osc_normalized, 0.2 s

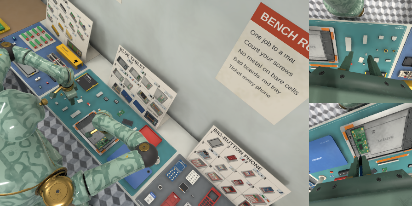R 422 -86 70, 17 -2 -99, 7 100 -1, 11. L 406 210 85, 0 0 -100, 18 98 0, 43. Base. Camera 57 -499 1282, 48 27 -84, 68 -72 15

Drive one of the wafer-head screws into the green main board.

[0.000, 0.000, 0.012, 0.000, 0.000, 0.000, 1.00, 0.000, 0.000, 0.000, 0.000, 0.000, 0.000, 0.22, 0.000, 0.000, 0.000]
